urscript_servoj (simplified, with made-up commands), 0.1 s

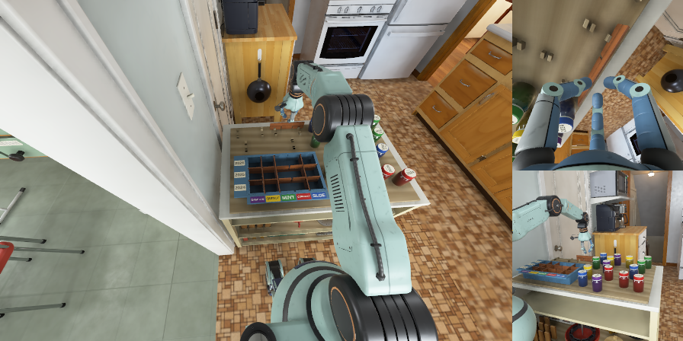R joints 1 57 44 0 61 0, 713 -9 96, 17 0 -98, 98 -1 17, 22, tips 0 -19 146, 17 9 147, -16 9 147. Torso joints 278. Base. Head -4 58. Camera 42 205 684, 53 -4 -85, -7 -100 0
servoj([0.0119, 0.9938, 0.7700, 0.0030, 1.0682, -0.0013])
rq_move(216)
set_thumb([0.000, -0.019, 0.146])
set_index([0.017, 0.009, 0.147])
set_middle([-0.016, 0.009, 0.147])
set_torso([0.278])
set_base([0.000, 0.000, 0.0000])
set_head([-0.0713, 1.0116])

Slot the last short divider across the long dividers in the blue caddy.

servoj([0.0171, 1.0374, 0.6964, 0.0090, 1.0913, -0.0238])
set_index([0.017, 0.010, 0.146])
set_middle([-0.017, 0.010, 0.146])
set_head([-0.0729, 1.0098])
